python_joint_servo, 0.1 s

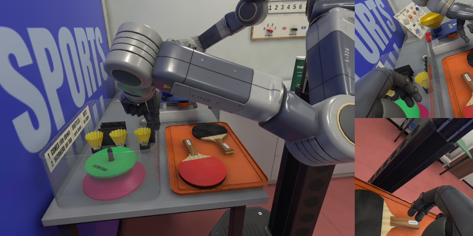R joints 39 62 -93 99 102 -96 -103, 294 -85 155, -2 11 -99, -96 27 5, 40, tips 15 19 124, 23 74 125, 6 74 125, -10 40 66, -21 39 60. L joints 53 52 -55 80 93 -94 -51, 473 193 229, -15 -26 -95, -31 93 -21, 24, tips 15 -27 124, 24 -66 125, 6 -67 125, -10 -40 66, -21 -39 59. Torso joints 688. Base. Camera 450 653 435, -7 -91 -40, -100 9 -3
right.servo_j([0.686, 1.081, -1.615, 1.727, 1.780, -1.676, -1.806])
right.gripper.move(0.040)
right.move_thumb(0.015, 0.019, 0.124)
right.move_index(0.023, 0.074, 0.125)
right.move_middle(0.006, 0.074, 0.125)
right.move_ring(-0.010, 0.040, 0.066)
right.move_little(-0.021, 0.039, 0.060)
left.servo_j([0.921, 0.907, -0.963, 1.405, 1.618, -1.638, -0.885])
left.gripper.move(0.024)
left.move_thumb(0.015, -0.027, 0.124)
left.move_index(0.024, -0.066, 0.125)
left.move_middle(0.006, -0.067, 0.125)
left.move_ring(-0.010, -0.040, 0.066)
left.move_little(-0.021, -0.039, 0.059)
torso.move(0.688)
base.move(0.000, 0.000, 0.000)

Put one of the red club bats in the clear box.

right.servo_j([0.483, 1.066, -1.668, 1.703, 1.717, -1.673, -1.845])
right.move_index(0.023, 0.073, 0.125)
right.move_ring(-0.010, 0.040, 0.065)
right.move_little(-0.021, 0.039, 0.059)
left.servo_j([1.117, 0.848, -0.904, 1.532, 1.637, -1.672, -1.000])
left.move_index(0.024, -0.067, 0.125)
left.move_little(-0.022, -0.039, 0.059)
